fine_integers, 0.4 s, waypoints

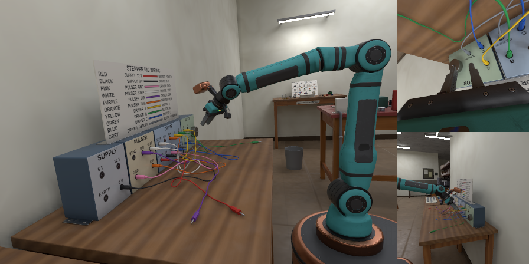R 653 200 141, 69 -9 -71, 14 99 1, 29. Camera 3 1161 310, 58 -80 -18, -81 -57 -9
65349,19969,14119,1744,23615,-545,2852

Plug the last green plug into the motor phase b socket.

59224,12971,13317,11580,22325,-3934,2852
